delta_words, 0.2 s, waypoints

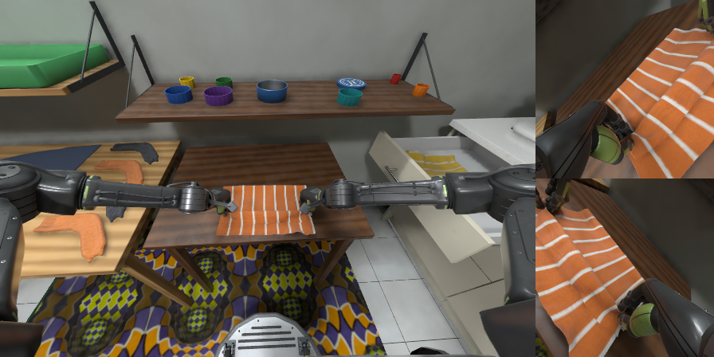R 144 564 389, 0 100 -1, -39 1 92, 0, tips 15 43 123, 23 56 126, 4 56 125, -13 55 122, -29 57 110. L -157 561 383, 0 100 -1, -23 -1 -97, 1, tips 16 -36 123, 21 -51 125, 5 -53 125, -13 -55 123, -29 -56 110. Base. Head -2 45. Camera 1335, 0 71 70, 100 0 0

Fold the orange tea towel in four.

R right 2 near 3 tipaway 1 open 30t500480502i498516500m500513500r500513500l501510499 L left 1 near 3 tipaway 0 open 20t499507501i500484501m499487500r500494499l501489500 B499500500
